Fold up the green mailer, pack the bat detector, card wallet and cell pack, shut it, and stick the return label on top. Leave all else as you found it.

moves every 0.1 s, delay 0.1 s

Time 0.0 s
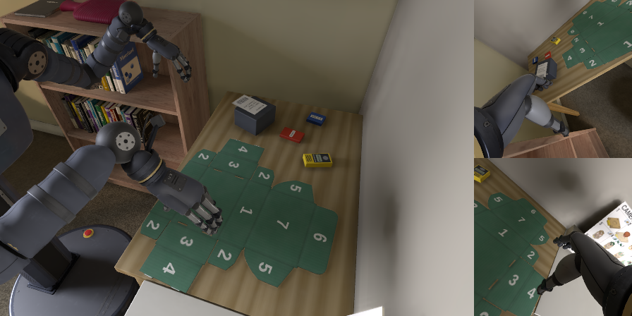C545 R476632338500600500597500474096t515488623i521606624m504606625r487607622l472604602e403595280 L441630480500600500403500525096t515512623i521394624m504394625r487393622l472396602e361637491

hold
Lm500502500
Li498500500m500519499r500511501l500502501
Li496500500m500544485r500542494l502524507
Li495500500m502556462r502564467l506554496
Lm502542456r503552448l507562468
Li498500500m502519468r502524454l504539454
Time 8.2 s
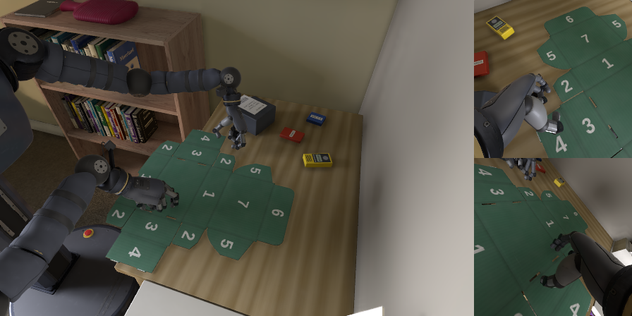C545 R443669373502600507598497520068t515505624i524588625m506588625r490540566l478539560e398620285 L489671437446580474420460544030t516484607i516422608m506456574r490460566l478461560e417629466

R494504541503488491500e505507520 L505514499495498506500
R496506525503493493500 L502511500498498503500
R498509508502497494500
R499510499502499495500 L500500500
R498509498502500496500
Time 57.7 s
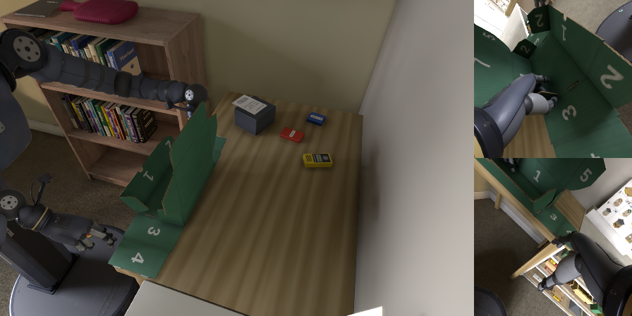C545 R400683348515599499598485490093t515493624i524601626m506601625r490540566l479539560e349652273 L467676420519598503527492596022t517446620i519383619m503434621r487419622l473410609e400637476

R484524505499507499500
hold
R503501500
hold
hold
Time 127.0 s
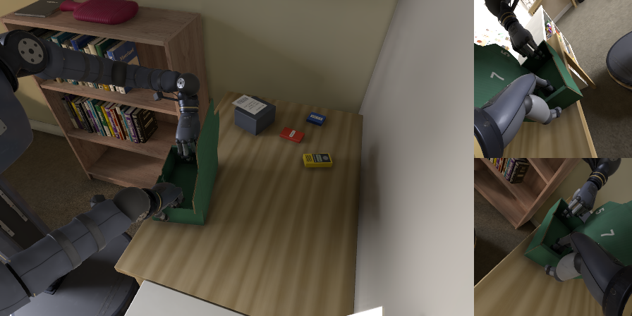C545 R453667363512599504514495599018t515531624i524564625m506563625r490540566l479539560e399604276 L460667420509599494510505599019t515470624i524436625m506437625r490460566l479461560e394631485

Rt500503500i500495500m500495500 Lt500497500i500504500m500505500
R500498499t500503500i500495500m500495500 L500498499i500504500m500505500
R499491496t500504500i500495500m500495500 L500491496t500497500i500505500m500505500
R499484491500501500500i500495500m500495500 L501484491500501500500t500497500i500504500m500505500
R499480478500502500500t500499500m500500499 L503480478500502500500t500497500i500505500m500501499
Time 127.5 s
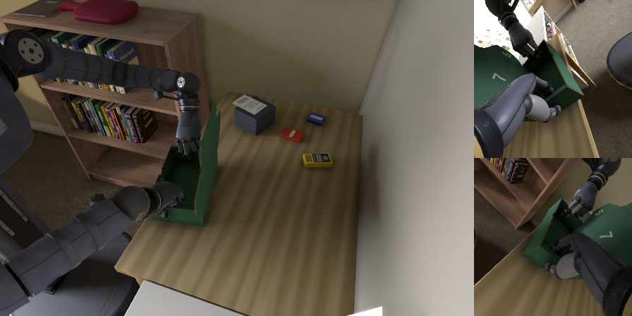C545 R453665362511599504514495599008t515534624i524557626m506558626r490540566l479539560e399603275 L460665419510599494511505599009t515467624i524442625m506443626r490460566l479461560e395631485

R498481464500503500500t500507498i499497499m500496498r500500499l500500499 L504481464500503500500t500496500i500505500m500500499
R497489457500504500500t501515495i498494497m499493496r500500497l500500497e480490472 L505488457500504500500t500497499i499502499m500505498
R497497457500504500500t502520492i498491496m499490495 L505495456500504500500t501490497i498505498m499509497r500500498l500500498
R497499459500504500500t502518493m499490495r500500497l501500497 L505499457500504500500t501483493i497508496m499512495r500500497l501500497
R497500459500504500500t502518493i498490496m499489495r500500497l501501497 L505500458500504500500t502481493i498509496
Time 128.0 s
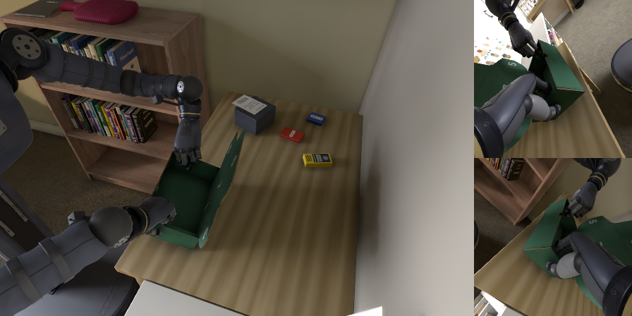C545 R452658343512599503521494598004t515537624i524556625m506557625r491540564l479539557e391599263 L463659399509599493517505598006t515465624i524444625m506445626r490460565l479461559e406633473

R497500459500504500500 L505500458500504500500t502481493i498509496m499511495r500500497l501499497
R497501459500504501500r499500497l500500498e478497482 L505500457500504499500r500500497
R497501459500504501500r499500497l500500498e479497484 L505500457500504499500l500500498
R498500461499504500500e479497485 L505499460499504500500r500500497l500500498
R498500473499503500500r500501497l500501498 L503499472
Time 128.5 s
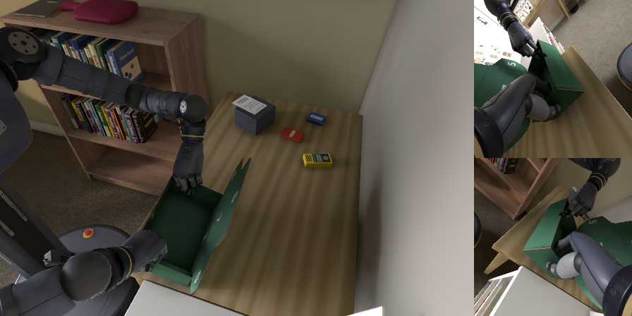C545 R451658323512599503527494596004t515537624i523556625m505557625r490540560l479540554e379598252 L466659378508599493524505597004t515464624i523445625m506445626r490460561l479460555e417636455

R499500486 L502500486500501499500i499509497r500499497l500499498
R499501491t502514495i498486495m500485493 L501503491i500505498m500507496l500499498
R499501491500501500500 L500503491
Rr500501499l500501499 Lt500479492m500507497r499499498l500499498
Lt500478493i498506498m499508496
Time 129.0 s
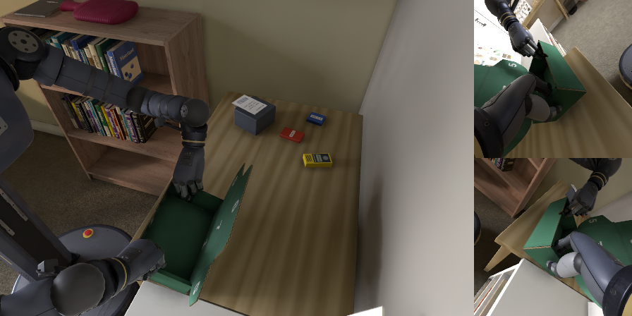C545 R451658317513599502530494595004t515540623i525559626m507560627r490541557l479541552e375598250 L467658372509599493526504596004t518468625i524448624m507448624r491459558l479459552e420635449

R500502493 L500504494t499478492l500499499 B500500499
Rt502512495i496484494m498484492r500501499 Lr500498499 B500500507
Lm499508496 B500500521
R500501495 L501503496 B500500539
Rt502517494i497489496m499488494 L501502503t500481493i498509496m499511494 B500500555
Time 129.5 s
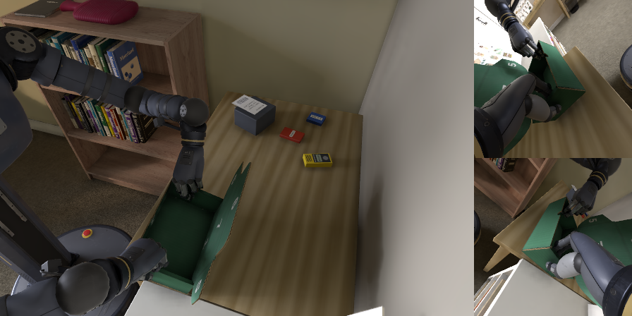C545 R453659319512599503527494596004t515537624i524556625m507557626r490543556l478542551e378598250 L467658374509599493523504597004t517466624i523446625m507446625r490457556l478458551e419635451

R500499505 B500500566
L500500506 B500500571
R500500501500499500500 L500499503 B500500572
L500500501500499500500 B500500569
B500500563
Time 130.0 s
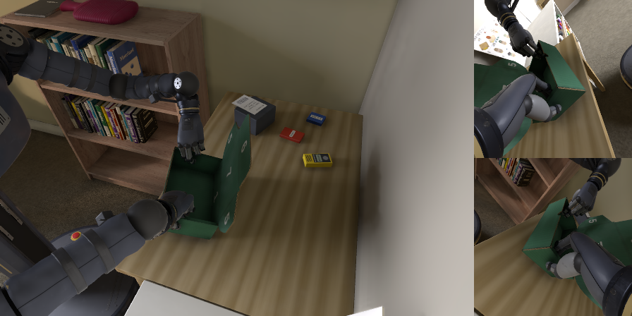C545 R464658353511599506501494600004t515537624i524556626m507557626r490543556l478542551e406598266 L464659410511599495498505600004t517466624i522446625m508447625r490457556l478458551e399635470

L499500501 B500500554
B500500542
R500500498 B500500527
R500500497500501500500
R500500496 L501500498 B508500496
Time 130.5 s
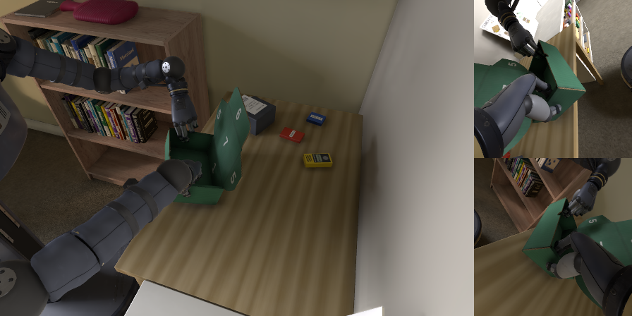C545 R466658375510599507485495599004t515537624i524556626m507557626r490543556l478542551e425598282 L456659432511599497482506598004t517466624i522446625m508447625r490457556l478458551e380636482

Lt501482494i499509496m497512494 B523500487
B538499480
L505503502 B549499474
L504502501500501501500 B555499472
B556499472
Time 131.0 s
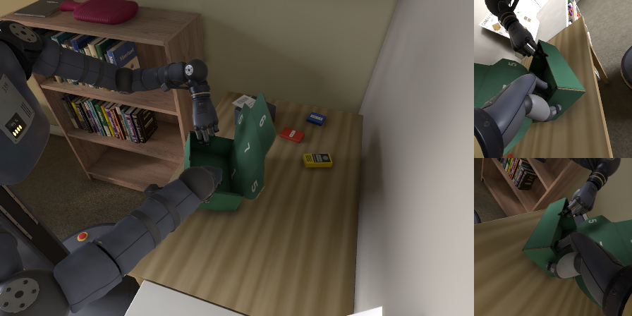C545 R479658369511599506491495599004t515537624i524556626m507557626r490543556l478542551e434598279 L473659426511599496487505599004t517466624i523446625m505446625r490457556l478458551e399636481

L499499500 B551499473
Rt503516494i497489495 B542499478
B529499485
L497498502 B513500493
B502500493
